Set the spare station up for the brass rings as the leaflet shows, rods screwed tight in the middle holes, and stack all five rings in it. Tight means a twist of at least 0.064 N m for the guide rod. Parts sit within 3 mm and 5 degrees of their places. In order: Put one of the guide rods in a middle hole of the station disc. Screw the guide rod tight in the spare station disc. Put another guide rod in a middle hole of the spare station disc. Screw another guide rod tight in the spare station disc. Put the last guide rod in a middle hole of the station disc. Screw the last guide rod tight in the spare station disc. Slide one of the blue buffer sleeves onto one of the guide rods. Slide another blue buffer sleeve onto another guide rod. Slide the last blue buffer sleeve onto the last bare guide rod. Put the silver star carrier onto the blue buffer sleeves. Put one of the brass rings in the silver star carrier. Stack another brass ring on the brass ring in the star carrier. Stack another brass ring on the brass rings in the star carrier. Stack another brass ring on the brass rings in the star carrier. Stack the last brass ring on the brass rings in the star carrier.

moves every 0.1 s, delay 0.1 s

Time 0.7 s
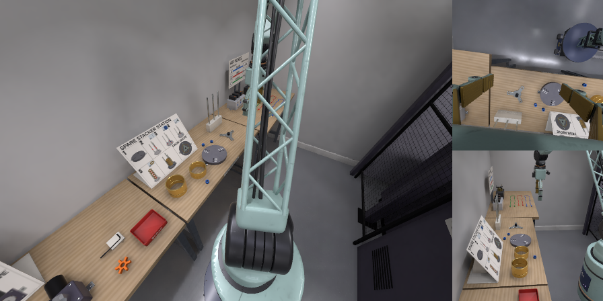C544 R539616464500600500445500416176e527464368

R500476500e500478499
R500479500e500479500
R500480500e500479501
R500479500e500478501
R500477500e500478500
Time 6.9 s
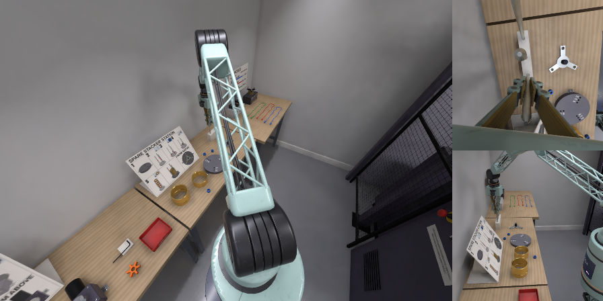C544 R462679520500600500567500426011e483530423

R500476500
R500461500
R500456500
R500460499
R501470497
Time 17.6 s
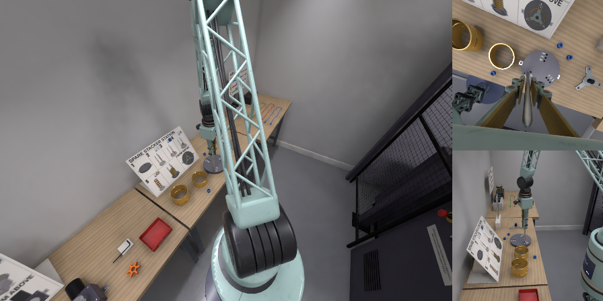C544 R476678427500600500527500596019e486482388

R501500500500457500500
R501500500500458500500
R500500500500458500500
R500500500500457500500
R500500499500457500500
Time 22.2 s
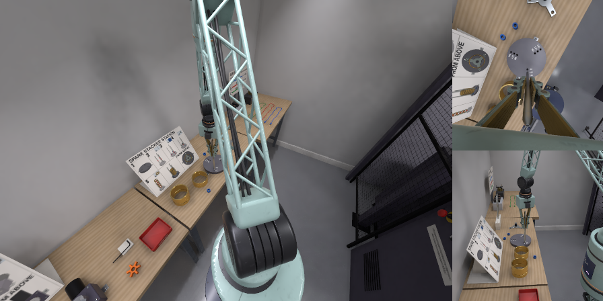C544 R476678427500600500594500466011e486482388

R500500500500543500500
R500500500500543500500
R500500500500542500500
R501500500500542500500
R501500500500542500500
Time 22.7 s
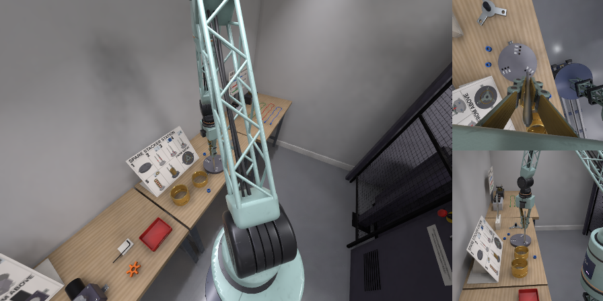C544 R476678427500600500544500410011e486482388

R500500500500543500500
R500500500500543500500
R500500500500542500500
R501500500500542500500
R500500500500543500500
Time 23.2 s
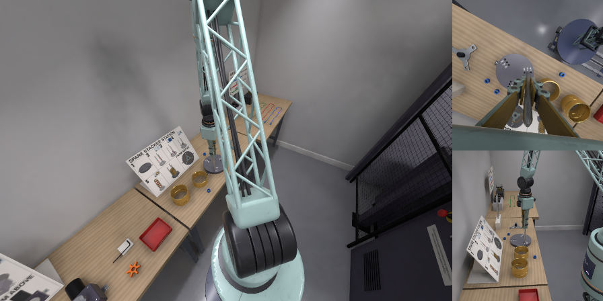C544 R476678427500600500470500405011e486482388

R500500500500543500500
R500500500500543500500
R501500500500542500500
R501500500500543500500
R500500500500543500500
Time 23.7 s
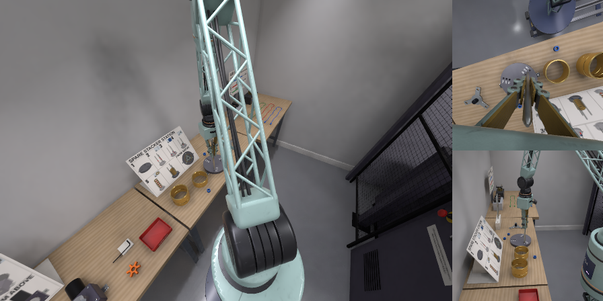C544 R476678427500600500412500453011e486482388

R500500500500542500500
R500500500500542500500
R500500500500543500500
R500500500500543500500
R500500500500543500500
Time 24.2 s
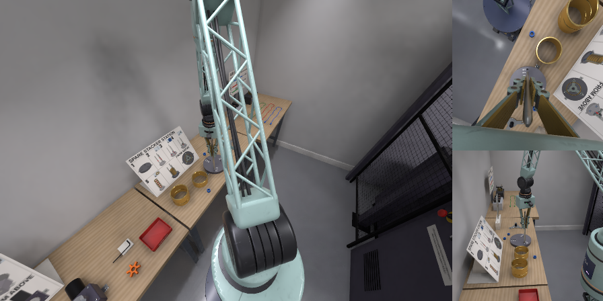C544 R476678427500600500404500528011e486482388

R500500500500542500500
R500500500500542500500
R500500500500542500500
R500500500500543500500
R500500500500543500500
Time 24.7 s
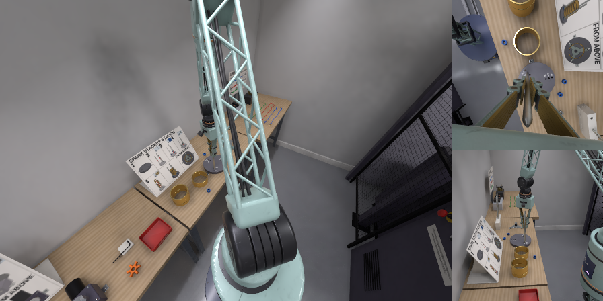C544 R476678427500600500450500587011e486482388

R500500500500542500500
R500500500500543500500
R500500500500543500500
R500500500500542500500
R500500500500542500500
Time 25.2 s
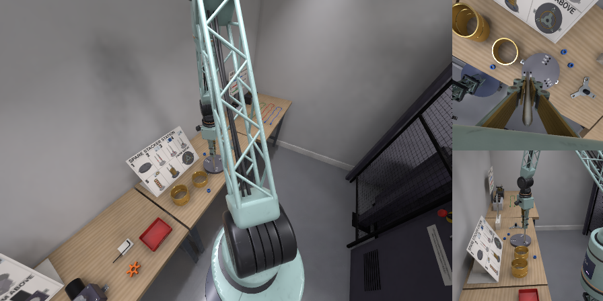C544 R476678427500600500517500599011e486482388

R500500500500542500500
R500500500500543500500
R500500500500543500500
R500500500500530500500
R500500500500514500500
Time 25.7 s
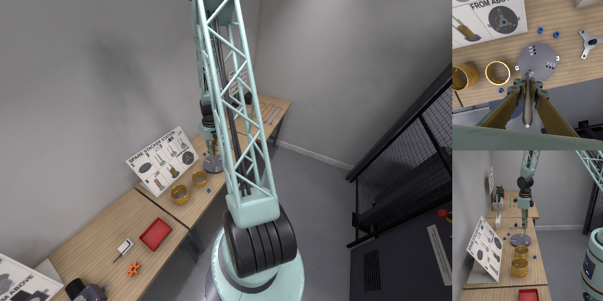C544 R476678427500600500584500554011e486483388

hold
hold
R500500500500499500514
R500500500500500500508
hold
hold
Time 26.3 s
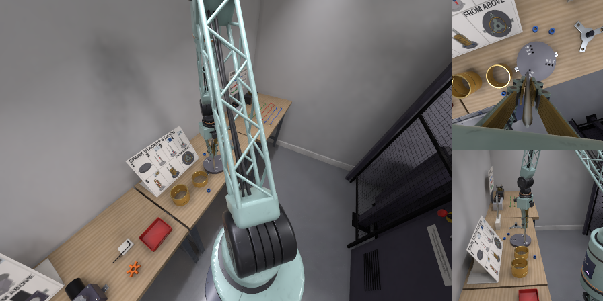C544 R476678427500600500587500549019e486483388

R500500500500499500500
R500500500500487500500
R500500500500471500500
R500500500500460500500
R500500500500457500500
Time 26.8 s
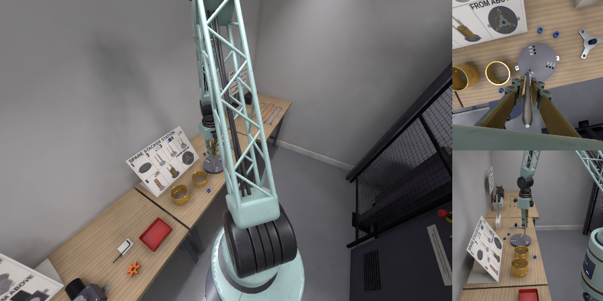C544 R476678427500600500576500564019e486483388

R500500500500458500500
R500500500500458500500
R500500500500457500500
R500500500500457500500
R500500500500457500500
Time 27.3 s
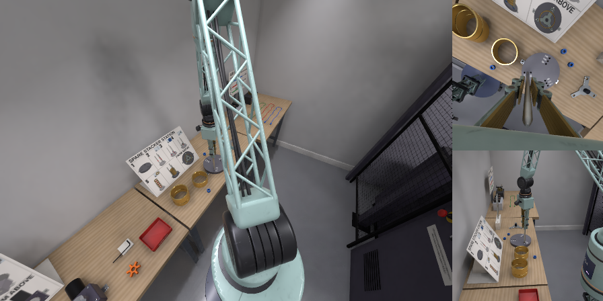C544 R476678427500600500510500599019e486483388

R500500500500458500500
R500500500500458500500
R500500500500457500500
R500500500500457500500
R500500500500458500500
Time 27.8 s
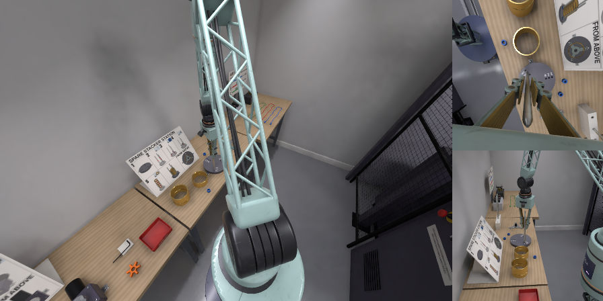C544 R476678427500600500438500578019e486482388

R501500500500458500500
R501500500500458500500
R500500500500457500500
R500500500500457500500
R500500500500458500500
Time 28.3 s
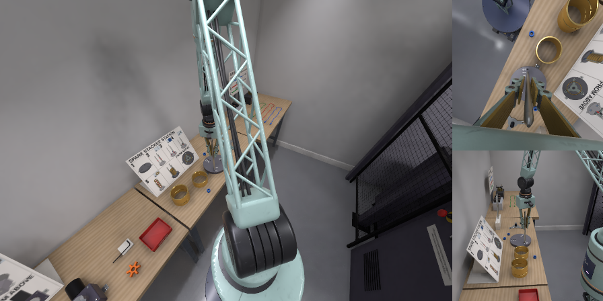C544 R476678427500600500401500513019e486482388

R500500500500458500500
R500500500500458500500
R500500500500457500500
R500500500500457500500
R500500500500457500500
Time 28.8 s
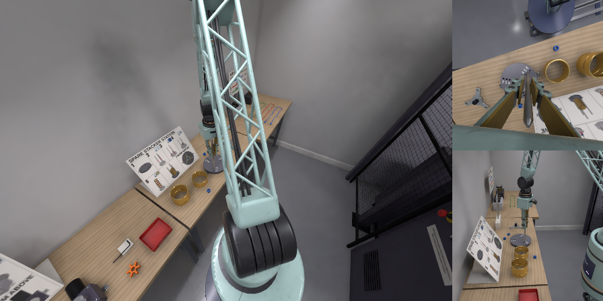C544 R476678427500600500419500441019e487482388

R500500500500457500500
R500500500500458500500
R500500500501458500500
R500500500501458500500
R500500500500457500500
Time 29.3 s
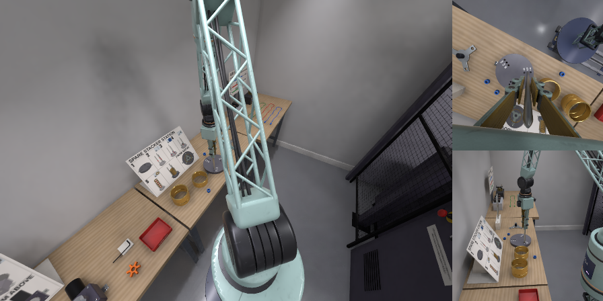C544 R476678427500600500475500403019e487482388

R500500500500457500500
R500500500500457500500
R500500499500458500500
R500500500500458500500
R500500500500458500500
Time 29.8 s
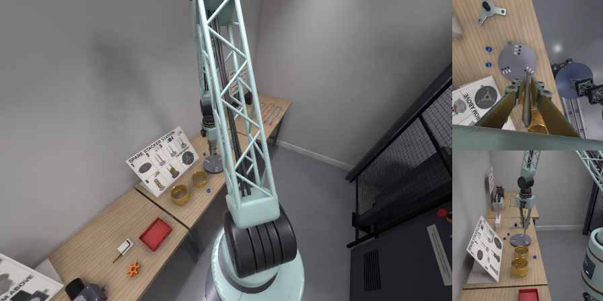C544 R476678427499600500557500418019e487482388

R500500500500457500500
R500500500500457500500
R500500500501458500500
R500500500501461500500
R500500500500475500500
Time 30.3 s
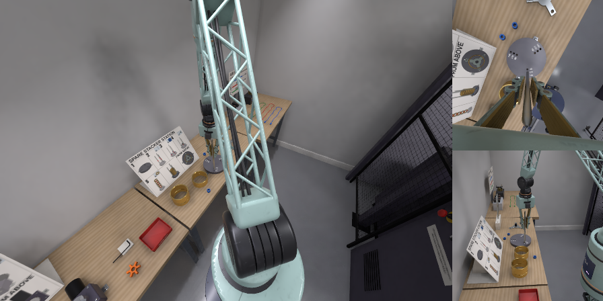C544 R476678427500600500598500480019e487482388

R500500500500490500500
hold
hold
R500500500500500500481
hold
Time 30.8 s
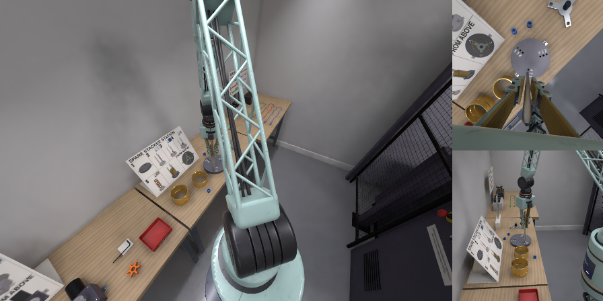C544 R476678427499600501600500503019e487482388

R500500500
hold
hold
hold
R500500500500503500500
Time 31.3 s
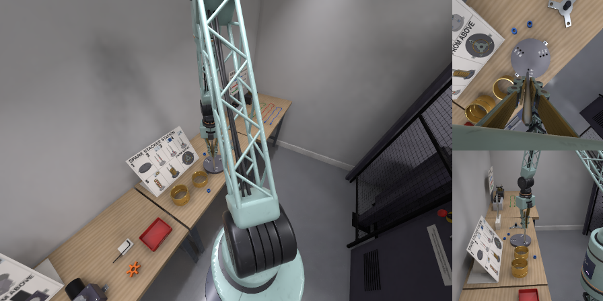C544 R476678427499600501600501503011e487482388

R500500500500517500500
R500500500500533500500
R500500500499541500500
R500500500499543500500
R500500500500543500500
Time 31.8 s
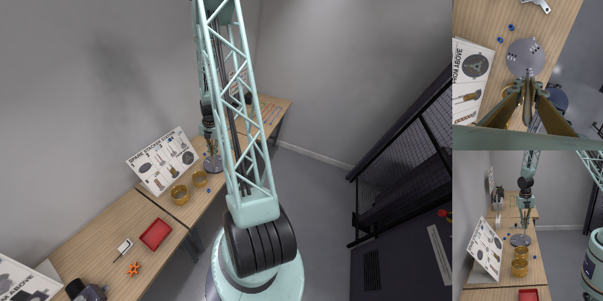C544 R476678427500600500594501465011e487482388

R501500500500543500500
R501500500500542500500
R500500500500542500500
R500500500500542500500
R500500500500542500500
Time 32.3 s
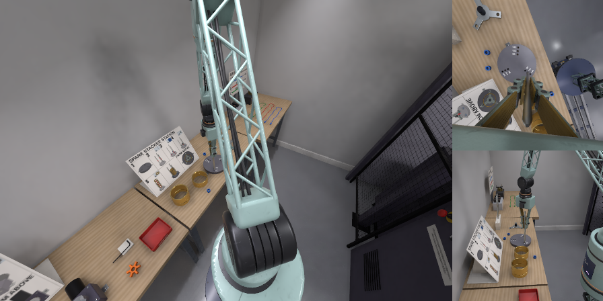C544 R476678427500600500536500407011e487482388

R501500500500543500500
R501500500500543500500
R501500500500543500500
R500500500500543500500
R500500500500542500500
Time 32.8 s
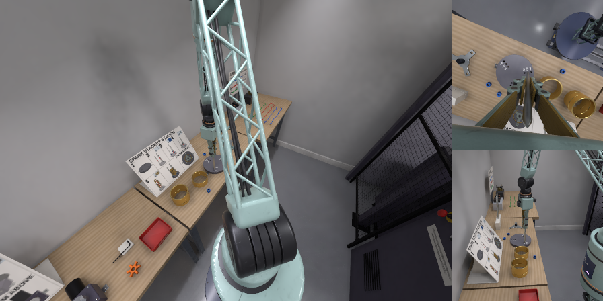C544 R476678427500600500461500408011e487482388

R501500500500542500500
R501500500500543500500
R501500500500543500500
R500500500500543500500
R500500500500542500500
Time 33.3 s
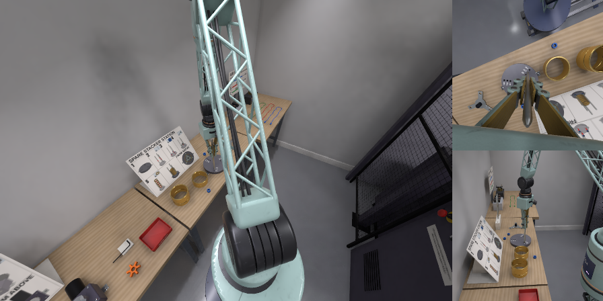C544 R476678427500600501411500454011e487482388

R500500500499542500500
R501500500499543500500
R501500500500543500500
R500500500500543500500
R500500500500542500500
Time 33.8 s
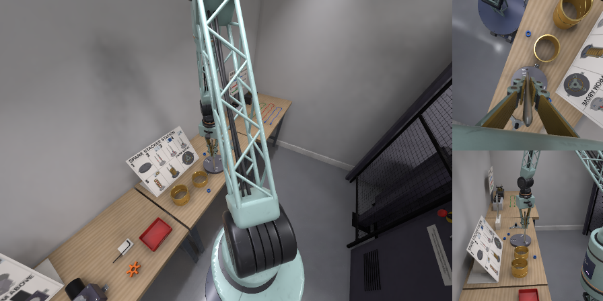C544 R476678427500600500404500529011e486483388

R500500500500542500500
R500500500500543500500
R500500500500543500500
R500500500500542500500
R500500500500542500500
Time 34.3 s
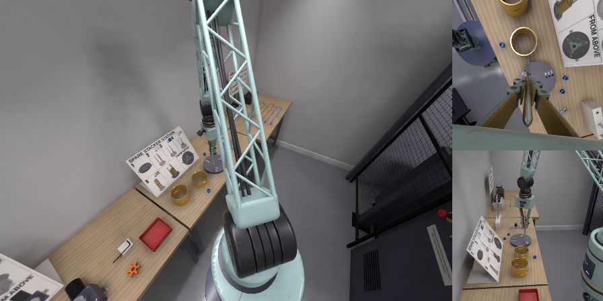C544 R476678427500600500458500591011e486483388

R500500500500543500500
R500500500500543500500
R500500500500543500500
R500500500500542500500
R500500500500542500500
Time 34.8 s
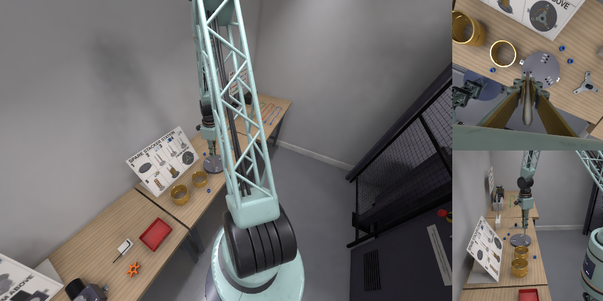C544 R476678427500600500533500594011e486483388

R500500500500542500500
R500500500500543500500
R500500500500536500500
R500500500500521500500
hold
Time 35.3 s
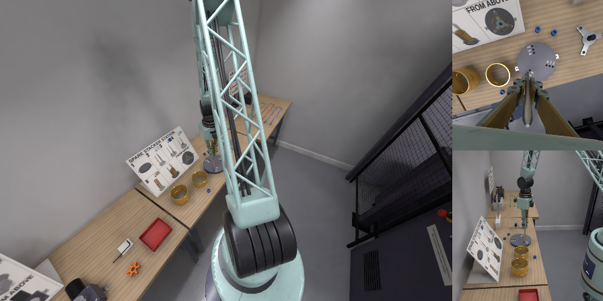C544 R476678427500600500584500554011e486483388

hold
R500500500500499500514
R500500500500500500508
hold
hold
